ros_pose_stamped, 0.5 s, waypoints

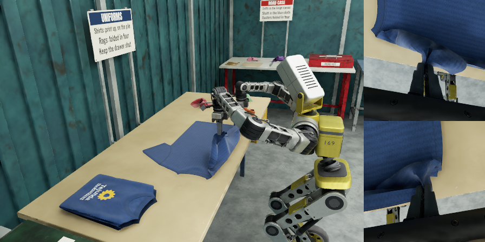R 433 -247 911, -1 0 -100, -3 -100 0, 3. L 453 201 998, -1 0 -100, -3 -100 0, 5. Base. Camera 90 1535 1620, 37 -85 -37, -93 -37 -5
right_pose: {position: {x: 0.4330, y: -0.2474, z: 0.9114}, orientation: {x: 1.000, y: -0.015, z: -0.006, w: 0.001}}
right_gripper: {position: 0.0032}
left_pose: {position: {x: 0.4526, y: 0.2011, z: 0.9983}, orientation: {x: -1.000, y: 0.016, z: 0.005, w: 0.002}}
left_gripper: {position: 0.0046}
base: {forward: 0.0000, left: 0.0000, turn_left: 0.000}

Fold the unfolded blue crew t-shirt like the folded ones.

right_pose: {position: {x: 0.4407, y: -0.2454, z: 0.8953}, orientation: {x: 0.999, y: -0.014, z: -0.038, w: -0.001}}
right_gripper: {position: 0.0010}
left_pose: {position: {x: 0.4690, y: 0.2013, z: 0.9594}, orientation: {x: -1.000, y: 0.016, z: -0.001, w: -0.001}}
left_gripper: {position: 0.0000}
